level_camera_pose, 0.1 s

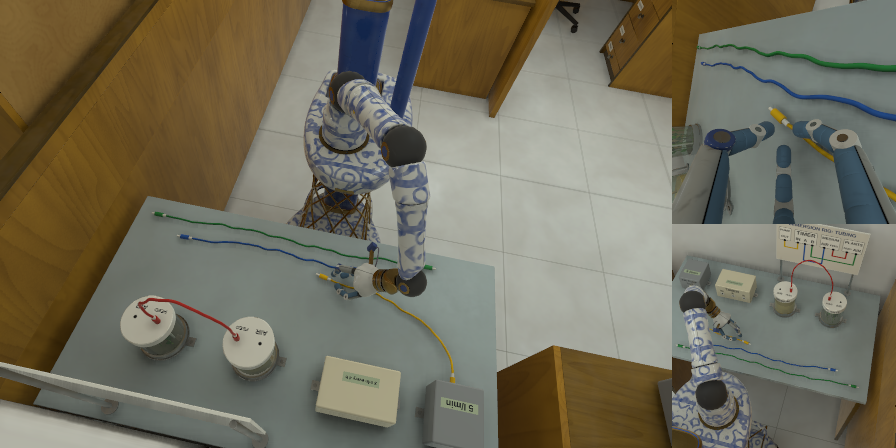R 83 1060 461, -65 70 31, 62 72 -32, 25, tips 0 -21 146, 18 10 146, -18 10 147. Base. Camera 1102, 6 85 52, 100 -7 0
R521765365435570531562572468025t500500500i500500500m500500500 B500500500

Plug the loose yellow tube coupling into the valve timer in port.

R520765366435570531562572469025t500499500
